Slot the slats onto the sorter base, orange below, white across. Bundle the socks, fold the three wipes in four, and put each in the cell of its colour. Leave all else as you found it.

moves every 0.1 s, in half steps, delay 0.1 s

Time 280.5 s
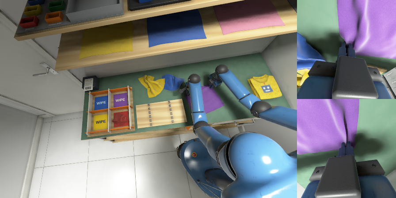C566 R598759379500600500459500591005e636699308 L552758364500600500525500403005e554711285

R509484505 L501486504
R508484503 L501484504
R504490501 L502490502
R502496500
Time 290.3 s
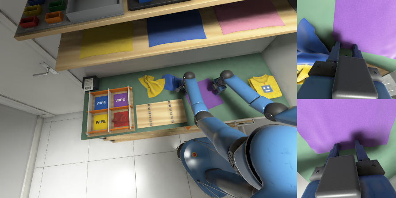C566 R603759367500600501466499594052e640682299 L544760370500600500537500407049e551683292

L495504507
hold
hold
hold
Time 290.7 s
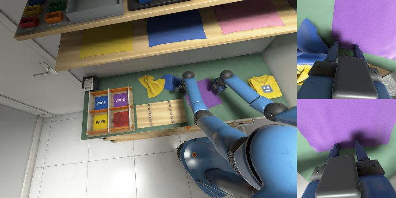C566 R603759367500600501466499594052e640682299 L544760371501600500537500407050e551682293

L500488500
L500476498500500502503
L511470481
L524470461
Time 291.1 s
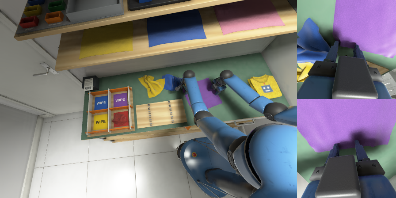C566 R603760368500600501466499594052e640682299 L545755368500600500537500407053e552684290

L532478446
L538490439
L538502439
L533510442498502498500
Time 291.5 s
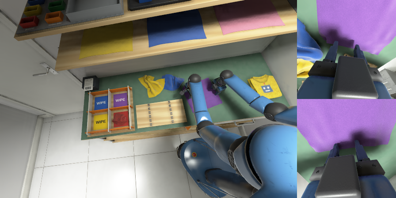C566 R603759367500600501466499594052e640682299 L553753357500600501537501407053e555690277

L520518459
L508524477
L501516490500500500500
hold
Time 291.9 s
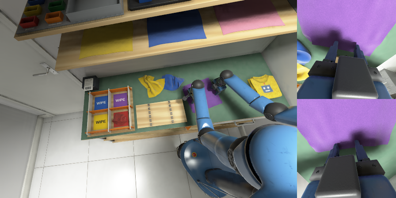C566 R603759368500600501466499594052e640682299 L555757350500600500537500407053e555692271

hold
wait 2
R497496504500504500500 L488502510500504500500
R495492507500508500500 L479506519500508500500
R494498511500508500500 L479512519500510500500
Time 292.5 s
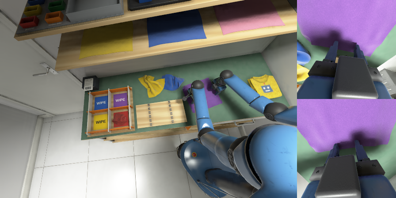C566 R602759368500600501468499595052e640681300 L553758352500600500535500406053e555691273

R495506509 L483516516500508500500
R497504506
L498502502
hold
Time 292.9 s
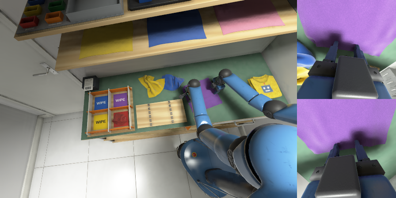C566 R601760370500600501471499596052e639680302 L551760354500600500530500405053e554690275

hold
L500500500500500500497
R498504500 L500502500
R500506500 L500504500
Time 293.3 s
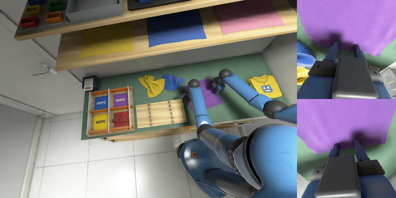C566 R601760370500600501471499596052e639680302 L551760354500600500530500405053e554690275

R500506500 L500504500500500500490
R500506500
R500508500 L500506498500500500509
R500508500500500500496 L500506500500500500505
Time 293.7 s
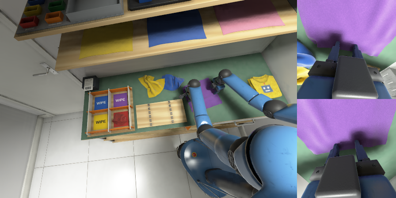C566 R601760370500600501471499596052e638679302 L551760354500600500530500405043e554690275

hold
R500506500 L500508500
hold
L500506498
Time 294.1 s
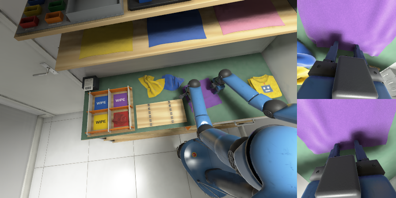C566 R601760370500600501471500596049e638680302 L551760354500600500530500405049e554690276

hold
R500506502500500500495 L500506500500500500496
hold
R500506500500500500496 L500508500500500500495
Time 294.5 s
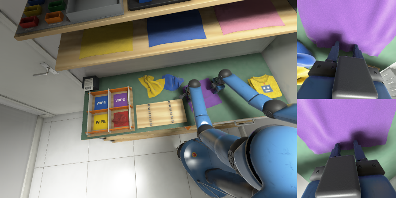C566 R601760370500600500471500596044e638679303 L551760354500600500530500405045e554690275

hold
R500508500500500500495 L500506500500500500495
hold
R500506500500500500495 L500506502500500500496
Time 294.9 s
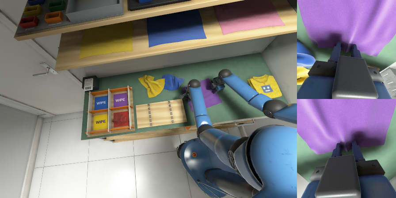C566 R601760370501600500471500596036e638679303 L551760354500600500530500405036e554690275

hold
R500508502500500500496 L500508502500500500495
hold
R500508500500500500495 L500506500500500500496
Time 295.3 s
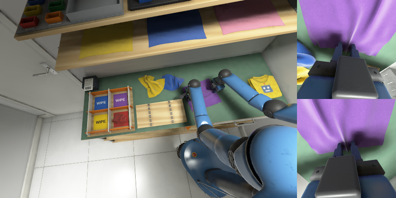C566 R601760370501600500471500596029e638679303 L551760354500600500530500405028e554690276

hold
R502506500500500500495 L500506502498500500495
hold
R500508500500500500496 L500506500500500500496
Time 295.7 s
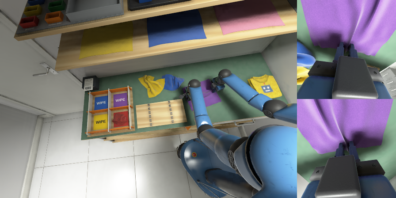C566 R601760370500600501470500596020e638680302 L551760354500600500530500405020e554690276

hold
R500508500500500500492 L500508500500500500492
R500506500500500500492 L500508500500500498492
hold
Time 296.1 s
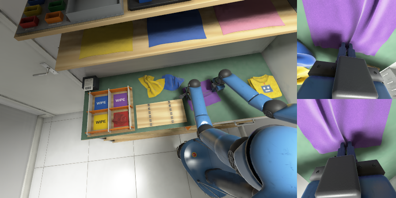C566 R601760370500600501470499596008e638680302 L551760354500600500530500405008e554690276

R500508502500500500495
hold
L500506500498500500495
hold
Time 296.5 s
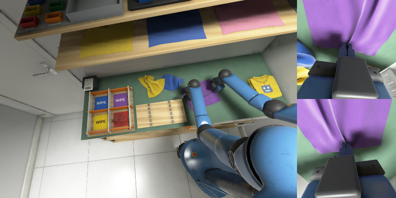C566 R601760370500600501470499596003e638679303 L551760354500600500530500405003e554690276

L500508502
R502506500
hold
R500508500
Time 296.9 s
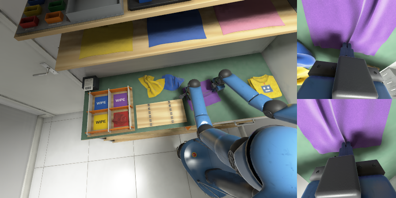C566 R601760370500600501470499596003e638680302 L551760354500600500531500405003e554690276

hold
hold
R502494500 L500492502
R502478500 L500478500
R500468502 L500468500
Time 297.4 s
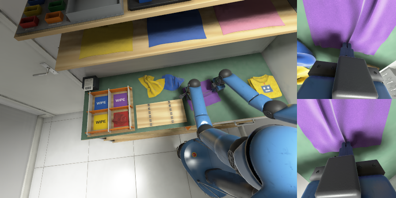C566 R601757370500600501471499596003e639681301 L551757355501600500530500405003e554691275

R500468498 L500468500
R501480496 L500480498
hold
hold
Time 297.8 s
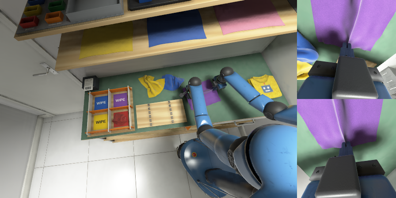C566 R601754369500600501470499596003e640681300 L551754354500600500531500405003e554691275

R500500502 L500500502
hold
hold
hold
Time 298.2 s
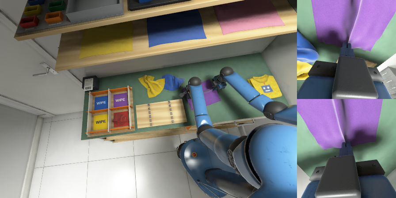C566 R601754370500600501470499596003e640681300 L551754354501600500531499405003e554691275

R497492504500498500500 L500494498502498500500
R497486510502494500500 L500486498502496500500
R496478516504490503500 L500478498502492502500
R493470519504488503500 L502470498504488503500
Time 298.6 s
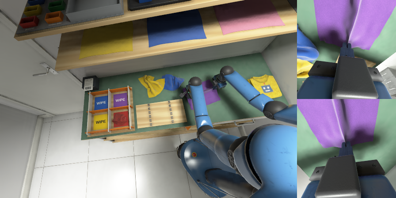C566 R601751372500600502466498594003e639681301 L551751354500600501534501406003e554691274

R490464525504486501500 L502464498506486503500
R490462529506484501500 L502462498506484503500
R489462533508482503500 L504462501506480503500
R487462534507480505500 L504464503506478503500
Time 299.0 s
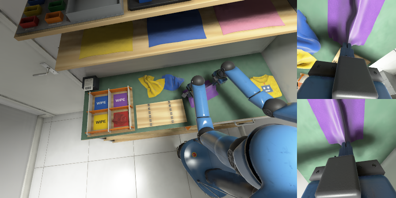C566 R598743378498600506455493589003e638678304 L551742354497600505545506411003e555692271

R484464538507478505500 L503468505508478503500
R484468540507478505500 L505470505507480505500
R484472538507478505500 L505470505507478505500
R482472538507478505500 L505472505507476505500
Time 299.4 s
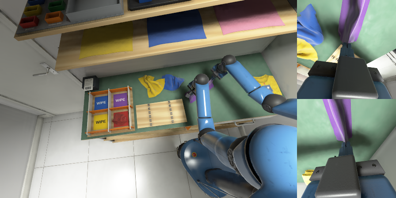C566 R595736387492599511441487580003e636674309 L552735355493599510559513420003e556692271

R480474537507476505500 L507476505505476505500
R480476537505476505500 L509478505505478505500
R481480534505480505500 L507480505505480505500
R484482528506482503500 L505484505503482505500
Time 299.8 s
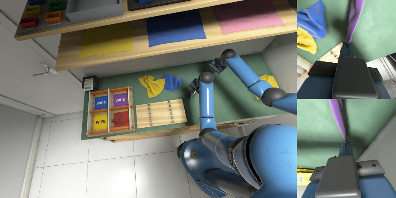C566 R590730395486598513428481567003e634668316 L554730357486598513572519434003e557692271

R487486520504486503500 L503488505502486502500
R492490515502492502500 L504492503502490502500
R497496508502496502500
hold
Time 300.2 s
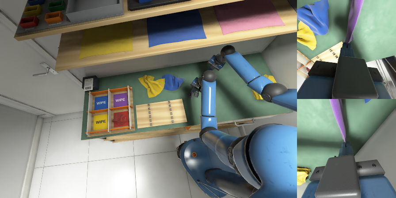C566 R588728398484598514425479562003e633665319 L555729357484598513576521439003e558691272

L500498500
hold
hold
hold
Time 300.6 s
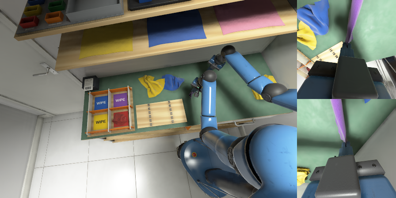C566 R588728398484598514425479562003e633666318 L555729357484598513576521438003e558691273

hold
hold
hold
hold
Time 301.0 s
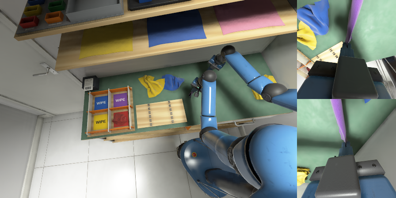C566 R588729398484598514425479562003e633666318 L555729357484598513576521438003e558691273

hold
hold
hold
R500498500
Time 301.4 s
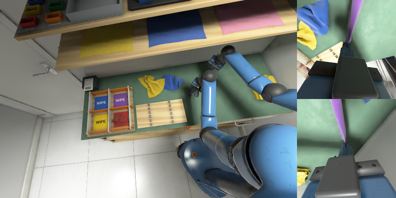C566 R588729398484598514425479562003e633666318 L555729357484598513576521438003e558691272

hold
hold
hold
hold
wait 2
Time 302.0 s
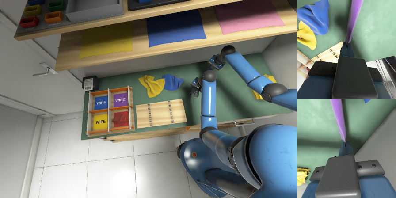C566 R588728398484598514425479562003e633665318 L555729357484598513576521438003e558691272

R505502497 L505502495502500500500
R509506491504498503500 L509506491504500503500
R514510486505498507500 L516510486505500507500
R521514483507500509500 L521514481507500509500
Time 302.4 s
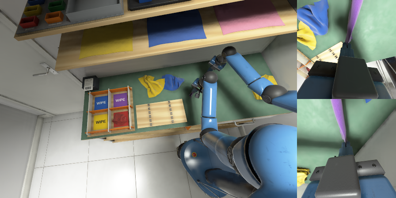C566 R590730397482597516425476561003e636670315 L557730356482597515575524439003e558692270

R525518480509500509500 L525516480509500509500
R528520476509500509500 L528518478509500509500
R528522476508500511500 L528522478508500511500
R526524478508500511500 L528524478508500511500
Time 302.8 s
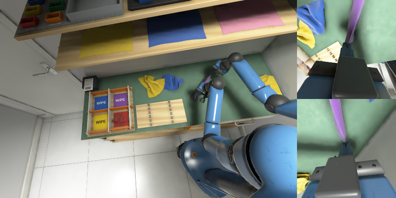C566 R596734392474594522427466559003e643679305 L562734351474594521573534441003e559693262

R525524480510500512500 L526526478510500512500
R525526480510500512500 L525526480510500512500
R523528479510500512500 L525528480509500509500
R525528480510500512500 L525528480509500509500
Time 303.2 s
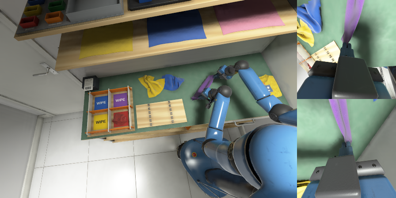C566 R602741387465589530431454556003e649686295 L569741346465589529569545444003e559694256

R525528480510500512500 L526528478510500512500
R523528479510500512500 L525526480510500512500
R525526480510500514500 L523526479508500511500
R525526480508500513500 L525526480508500511500
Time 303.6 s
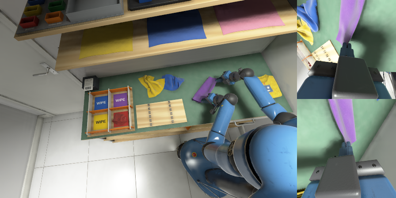C566 R608747382457583536436444552003e655690286 L574747341457583535565556448003e559695252

R525526480510500512500 L525526480510500512500
R525526480510500512500 L525526480510500512500
R525526480508500511500 L526526478508500511500
R525524480509500509500 L528524478509500509500
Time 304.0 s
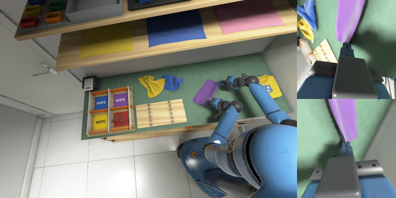C566 R614753378450576541441435548003e659693277 L580753336449576541559565452003e559695252

R523522479509500509500 L525520482507500509500
R521518481507500509500 L521516483505500507500
R516512486505500507500 L516512486505500505500
R512508490 L512508490503500505500
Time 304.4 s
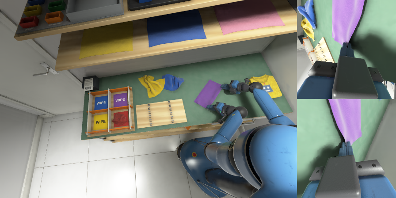C566 R618756374446571545445430545003e661694272 L585756333446571544556570455003e561694253

R505504495502500500500 L505504495
hold
R500500500
hold
hold
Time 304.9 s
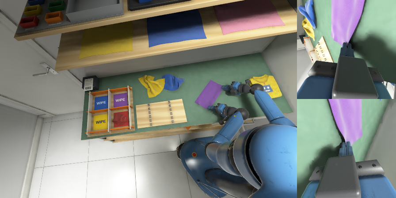C566 R618757374446571545445429544003e661694271 L585757333445571544555570455003e562694253

R500498500500500502511 L500500500500500500511
hold
R500500500500500500500
hold
hold
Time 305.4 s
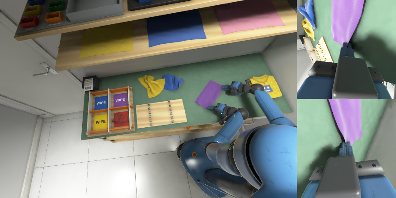C566 R618757374445571545445429545014e661694271 L585757333445571544555570455014e562694253

hold
hold
hold
R509494491500500500503 L511494492500500500503
R519490483500500500507 L520488485500502500507
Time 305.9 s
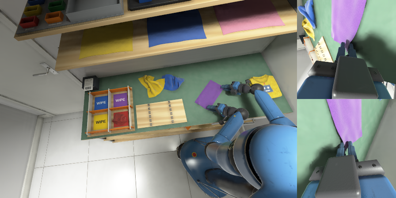C566 R620756372446571545445429545014e661694270 L587756331445571544555570455021e562694253

R522484477495504495500 L518482487497506495500
R519476479491508493513 L509478493493510491506
R511472479486512488500 L499474504488516484500
R505472481480516485504 L490472513485520480504
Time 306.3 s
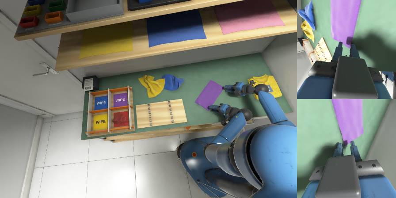C566 R623751368454578542444437554031e662695265 L588751331457579544556562445031e558695250

R499474482480520485500 L487474520485522481500
R496478483480520487503 L486478524484524483503
R496484485481524491500 L488482528484528485500
R496488489483528495503 L487486530485530490503
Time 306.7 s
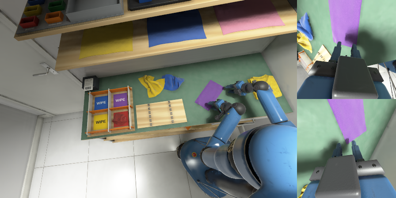C566 R623746364468587537451451572037e661695265 L585746337475588540550547428037e555695247

R492492487483528495500 L487492532487530492500
R490492486483528495503 L487494534487530492503
R490492488484528496500 L485494534485530492500
R488492488484528496500 L485492534485530492500
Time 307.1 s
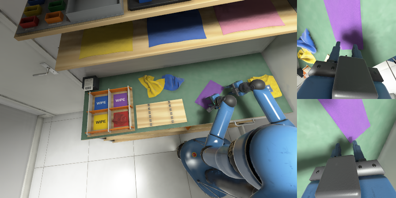C566 R621745361479592532467463587040e660694267 L582745344490593534535535413040e557695250

R488494486483528495500 L485492534485530492500
R488496486482528497505 L485494532485530492505
R488498488482528497500 L489494533487530490500
R486498488483528495500 L491496533487530492500
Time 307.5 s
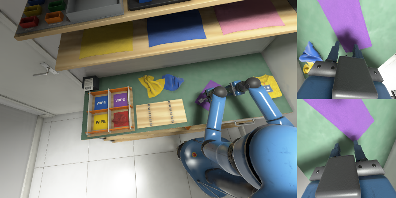C566 R618744358488597523486476596045e658694271 L579744352504597525515524404045e558694258

R483498489486530498500 L496498530486532496500
R481500489490532502503 L500502524490532499503
R479504491491532505500 L505504523492532501500
R477506490491532505500 L505504521491534503500
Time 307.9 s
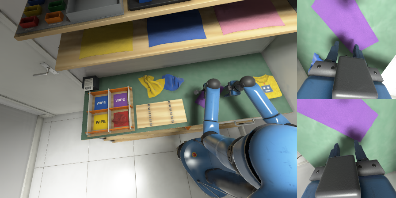C566 R614745356491598517510484598048e655693274 L579744357510598515491516402048e560692269

R477506492491532503500 L507504521491534503500
R477506494491532503500 L507506521491532503500
R477506494491532505500 L507506523491532503500
R477506492491534505503 L507506523490534502503
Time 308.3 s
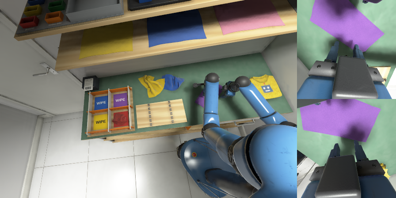C566 R609746355492599513532490594048e652692277 L581746362510599507468509406048e561689279

R477506492491534503500 L507506523492534501500
R479506493491532503504 L507506521492532501504
R479506493493528505500 L507506519492530501500
R481506495493526503500 L506504517494526501500
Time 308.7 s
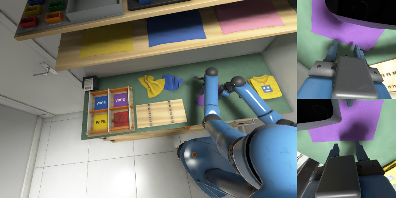C566 R604748353492599509557497582052e650691280 L582748367510599496444502417052e563684290

R486504496496520501500 L504502513496518501500
R492502497498512502500 L503502509498512502500
R496500497498506502500 L501500504
L500500500500502500500
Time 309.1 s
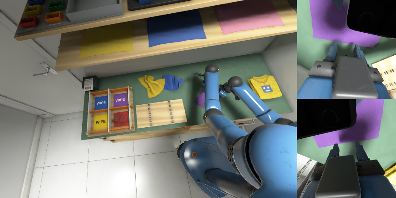C566 R602748353492599507563499577052e649691281 L583748369508599493437500422052e564681294

hold
hold
hold
R498520502 L505520497
R495542503 L509540493
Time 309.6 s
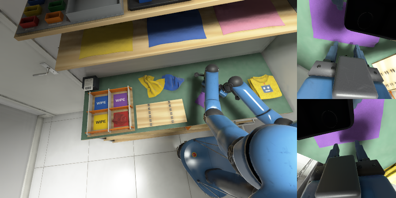C566 R602748353492599507563499577052e649691281 L583748369509599494437500422052e564681294

R495550503500502500500 L511548492500502500500
R495544503 L509544493
R498526502 L505528495
hold
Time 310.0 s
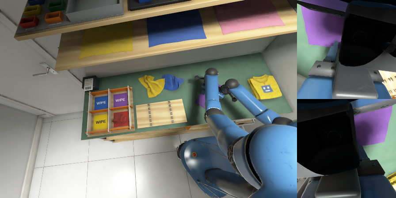C566 R601759354492599507564500577052e648690282 L585759367508599493436500423052e565681295

hold
hold
hold
R500502500 L500502500
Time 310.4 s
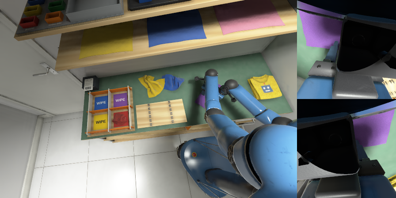C566 R601759353492599507564499577052e648690282 L585759367508599494437500423052e565681295

R500506500 L500506500
R498508502 L500506500
R498506500 L500506500
R500508500
